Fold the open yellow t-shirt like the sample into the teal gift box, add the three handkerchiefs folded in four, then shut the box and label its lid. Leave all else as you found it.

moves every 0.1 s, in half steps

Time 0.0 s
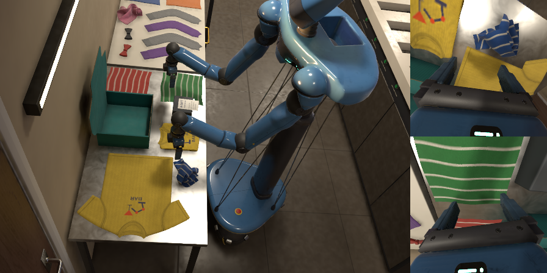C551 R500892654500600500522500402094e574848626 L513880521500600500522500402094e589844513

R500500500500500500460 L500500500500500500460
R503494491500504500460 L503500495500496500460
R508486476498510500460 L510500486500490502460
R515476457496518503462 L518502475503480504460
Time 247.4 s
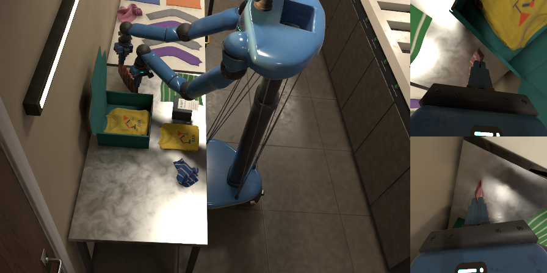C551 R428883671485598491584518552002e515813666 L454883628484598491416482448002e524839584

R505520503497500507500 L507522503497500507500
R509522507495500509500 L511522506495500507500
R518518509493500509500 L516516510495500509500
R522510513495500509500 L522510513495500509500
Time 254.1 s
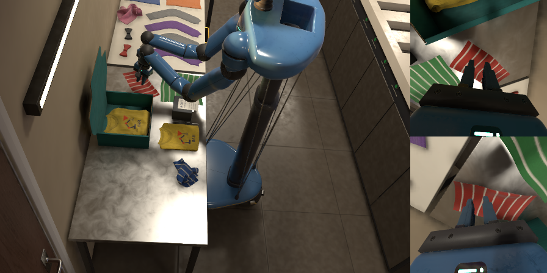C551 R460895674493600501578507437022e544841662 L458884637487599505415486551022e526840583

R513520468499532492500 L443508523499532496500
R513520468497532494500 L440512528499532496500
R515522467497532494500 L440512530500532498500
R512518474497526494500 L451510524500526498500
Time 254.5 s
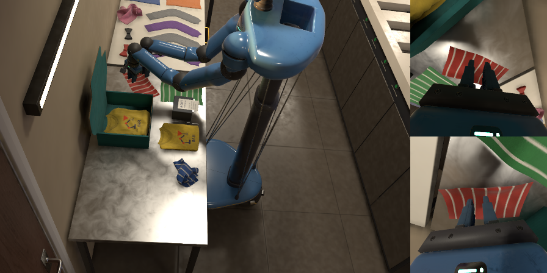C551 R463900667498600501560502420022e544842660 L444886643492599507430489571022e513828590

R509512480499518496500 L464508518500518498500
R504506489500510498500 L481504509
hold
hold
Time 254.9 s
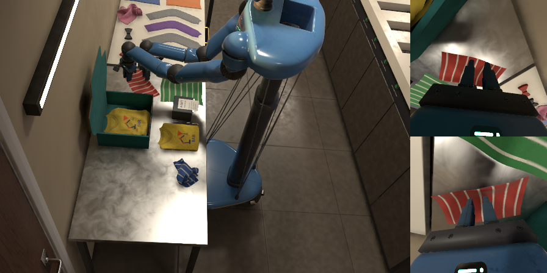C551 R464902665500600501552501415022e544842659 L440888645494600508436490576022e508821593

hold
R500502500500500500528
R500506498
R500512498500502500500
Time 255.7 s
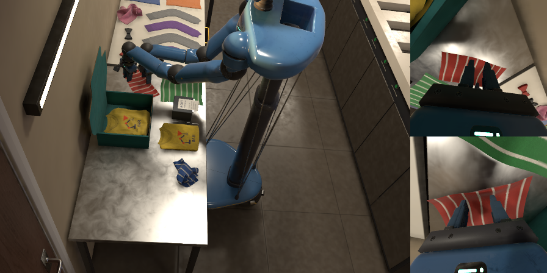C551 R465906664500600501550501413050e544842659 L440888645493599508436490576022e508821593

R500516498500504500500
R500516500
R500516500
R500516500
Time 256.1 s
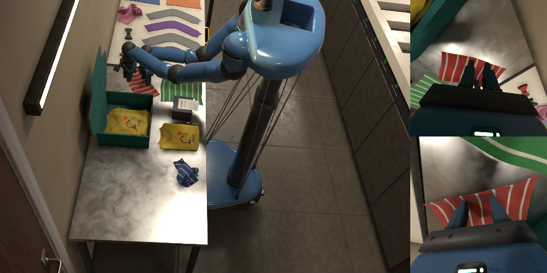C551 R465910664500600501548501412050e544842659 L440888645493599508436490576022e508821593

R500514500
R502512500
R500510500
hold
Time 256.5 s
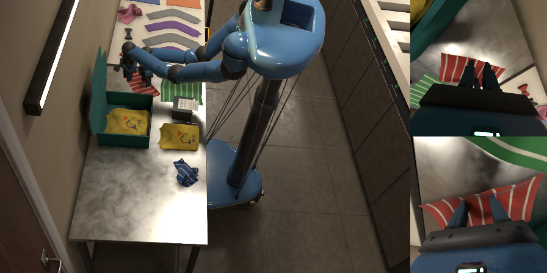C551 R464912664500600501548501412050e543841659 L440888645493599508436490576022e508821593

hold
L498500500500502500500
hold
hold
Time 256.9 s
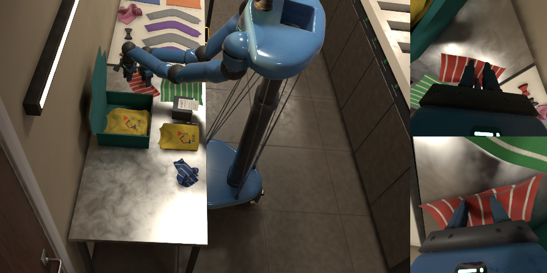C551 R464912664500600500548500412050e543841659 L440888645493599508436490576022e508821593

R502504500500500500497
hold
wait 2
R502504500500500500497
hold
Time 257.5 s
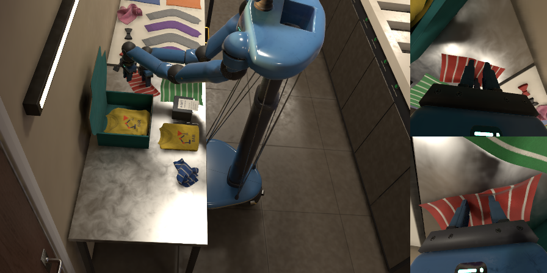C551 R464912664500600500548500412045e543841659 L440888645493599508436490576022e508821593

R500504502500500500497
hold
R502504500500500500497
R502504500
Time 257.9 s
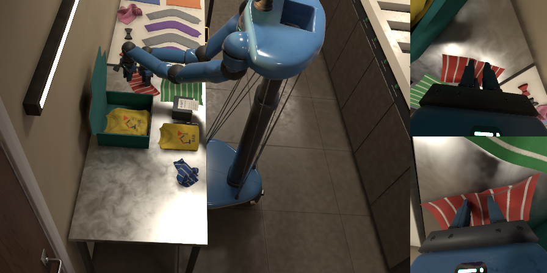C551 R464912664500600500548500412039e543841659 L440888645493599508436490576022e508821593

R502504500502500500497
hold
R502504500500500500497
hold
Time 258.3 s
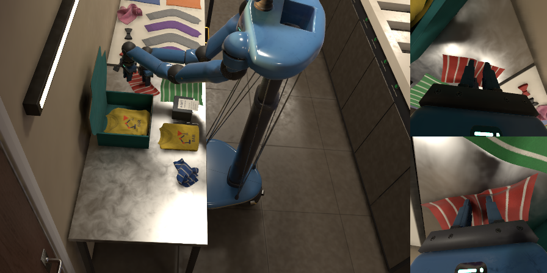C551 R464912664500600500548501412034e543841659 L440888645493599508436490576022e508821593

R500504502500500500497
hold
R502504502500500500497
R502504500
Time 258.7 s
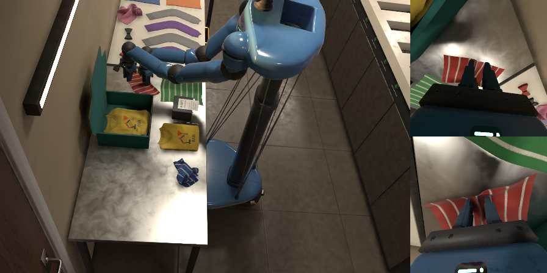C551 R464912664500600500548500412029e543841659 L440888645493599508436490576022e508821593

R502504500500500500497
hold
R502504500500500500497
hold
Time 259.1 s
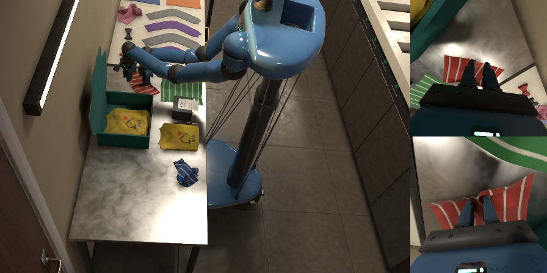C551 R464912664499600500548500412024e543841659 L440888645493599508436490576022e508821593

R502504500500500500497
hold
R502504502500500498497
hold
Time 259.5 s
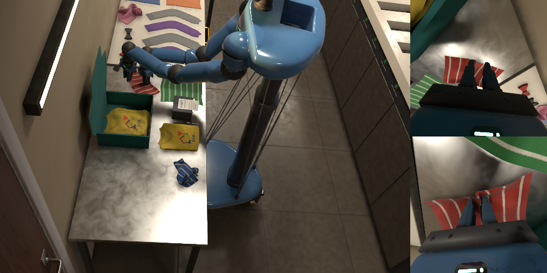C551 R464912664500600500548500413019e543841659 L440888645493599508436490576022e508821593

R502504500500500500497
hold
R502504500500500500497
hold
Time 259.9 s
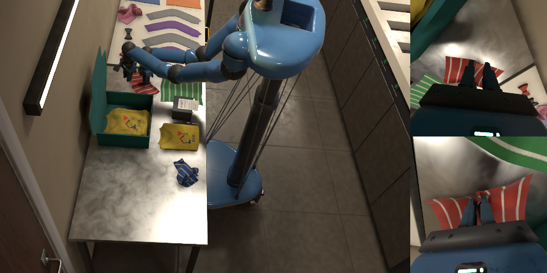C551 R464912664499600500548501413014e543841659 L440888645493599508436490576022e508821593

R502504500500500500497
hold
R502504500500500498497
hold
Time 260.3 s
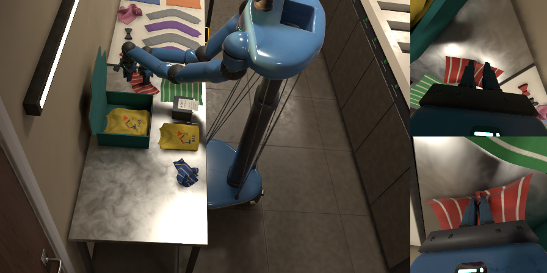C551 R464912664500600500549500413012e543841659 L440888645493599508436490576022e508821593

R502504500500500500497
hold
R502504500500500500497
hold
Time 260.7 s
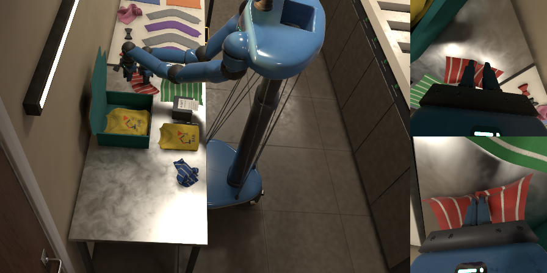C551 R464912664499600500549501413005e543841659 L440888645493599508436490576022e508821593

hold
hold
R502502500498500500497 L503500506500502500524
R502498500499500504500 L504502514502506502500
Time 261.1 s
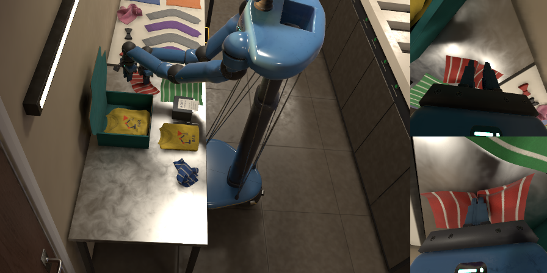C551 R464912664499600500549501413002e543842659 L440888646493599508437489577022e508821593

R502494500497500507500 L505506521502510502500
R502490500495500509500 L510508523502510502500
R500488502494500511500 L512508522504512501500
R502490502494500511500 L511510519505512503500
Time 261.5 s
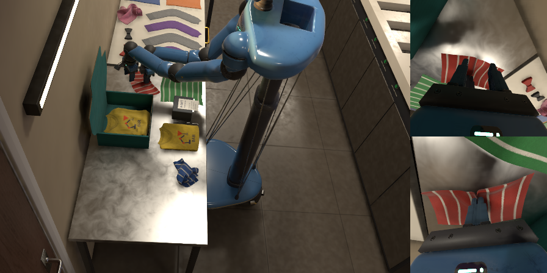C551 R464910664492600496549501413002e548844659 L442890650493599511444487582046e508821595

R500490500494500511500 L510510515503510504500
R500492498494500511500 L512512512502506502500
R500492498494500511500 L514516512504506501500
R500492500494500511500 L516518510504506501500
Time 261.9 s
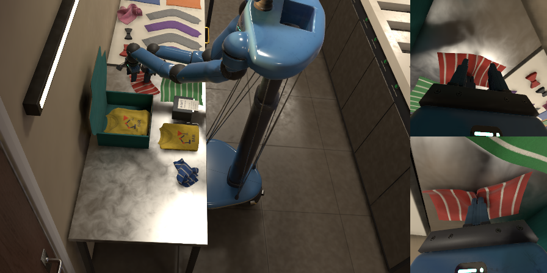C551 R464908664484598491549501413002e553846660 L445893653492599514449484585046e510822595

R500492500492500513500 L515520508504504501500
R500494500494500513500 L517520505502504502500
R502496500496500511500 L515518504502504502500
R502496500495500507500 L510512502502504502500
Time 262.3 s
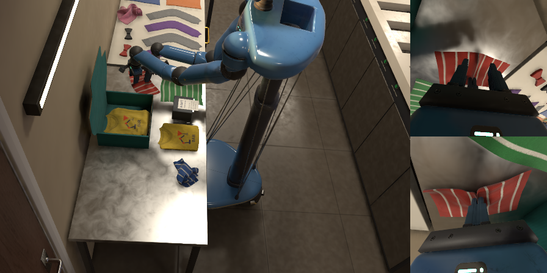C551 R465907664475596487548501413002e558849660 L448897654491598516452481586046e513825594

R500498500
L502502500
hold
hold
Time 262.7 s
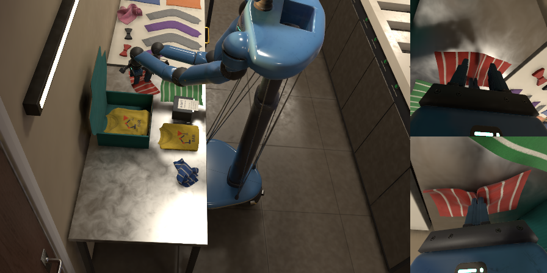C551 R464907664475596486549500413002e558849661 L448898654491598516453481586046e514826594

L500502502
L502508502
L503512504
L505518503
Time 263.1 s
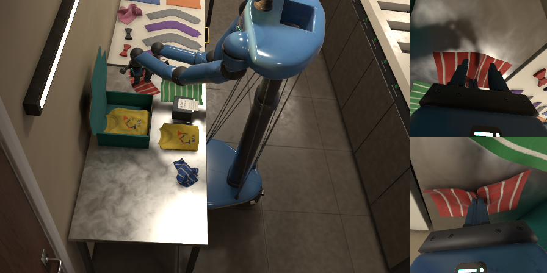C551 R464907664475596486549500413002e558849661 L448900655491598516453481586046e513825595

L503518504
L503518504
L503518504
L502518502
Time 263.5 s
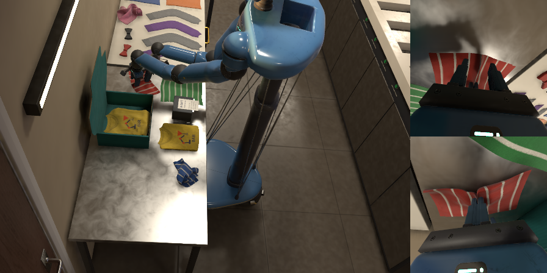C551 R464907664475596486549500413002e558849661 L449904656491598516453481586046e512823596

L500518502
L500520500
L500520500
L500518500
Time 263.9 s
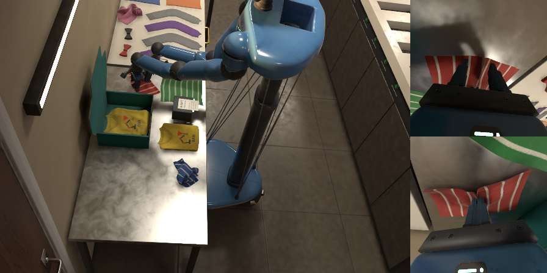C551 R464907664475596486549500413002e558849661 L449909656491598516453481586046e510820598

L500512500
L500508500
L500506500
hold
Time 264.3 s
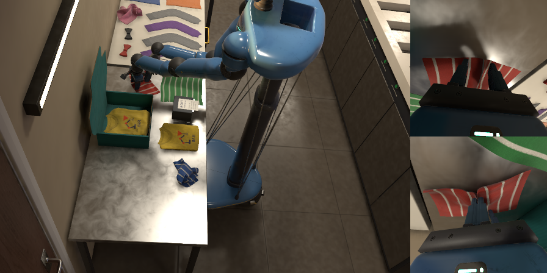C551 R464907664475596486549500413002e558849661 L449911656491598516453481586046e508816600

hold
hold
L502500498500500500494
hold
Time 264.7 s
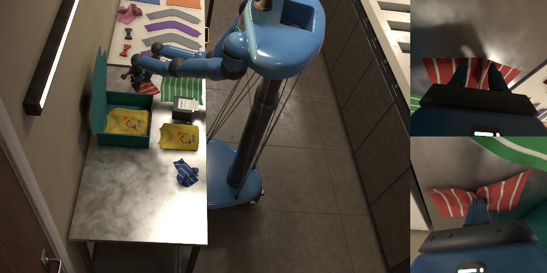C551 R464907664475596486549500413002e558849661 L449911656491598516453481586046e508816600

hold
L500498500
hold
L500500500500500500494
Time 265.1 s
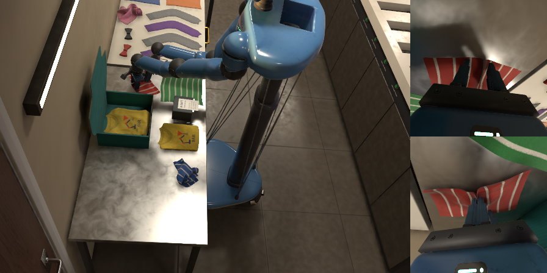C551 R464907664475596486549500413002e558849661 L449911656491598516453481586035e509817599

hold
L500498500500500502494
hold
L502500500500500500494
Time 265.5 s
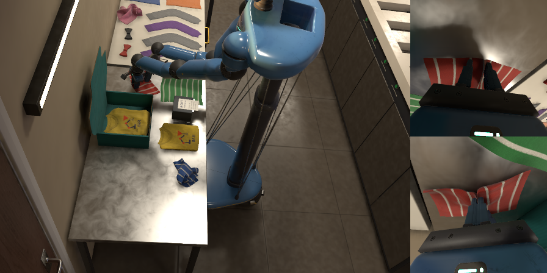C551 R464907664475596486549500413002e558849661 L449910656490598516453481586023e509818599

hold
L500500500500500500494
hold
L500498500500500500494
